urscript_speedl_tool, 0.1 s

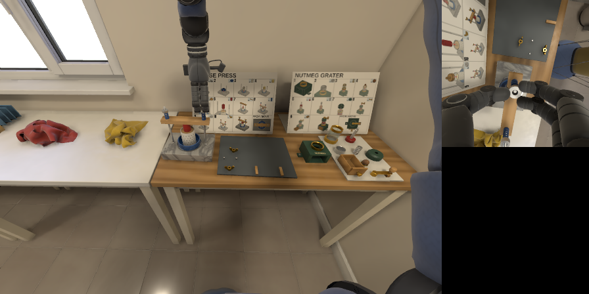R -69 306 552, 1 100 -3, 4 -3 -100, 12, tips 0 -20 158, 15 14 161, -15 13 160. Base. Head -6 42. Camera 1349, 0 68 74, 100 0 0

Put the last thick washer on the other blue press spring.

speedl(in_tool([-0.001, 0.000, 0.025, 0.00, 0.00, 0.00]), a=5)
rq_move(255)
set_thumb([0.000, 0.000, 0.000])
set_index([0.000, 0.000, 0.000])
set_middle([0.000, 0.000, 0.000])
set_base([0.000, 0.000, 0.00])
set_head([0.00, 0.00])
